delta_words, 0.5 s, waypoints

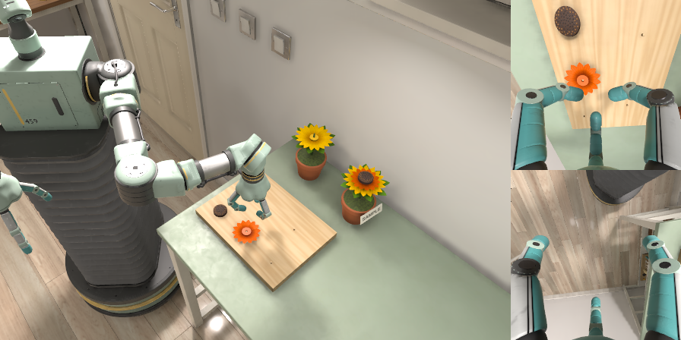R -542 763 517, 0 100 0, 100 0 3, 142, tips 0 -82 147, 71 41 147, -71 41 147. L -9 951 687, 0 100 0, 38 0 92, 40, tips 0 28 132, 24 -14 133, -24 -14 132. Base. Camera 1066, 0 75 66, 100 0 0

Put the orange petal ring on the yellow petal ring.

R down 1 tipaway 0 L left 23 down 47 near 27 tipaway 0 open 1t500500500i500500500m500500500 B500500500
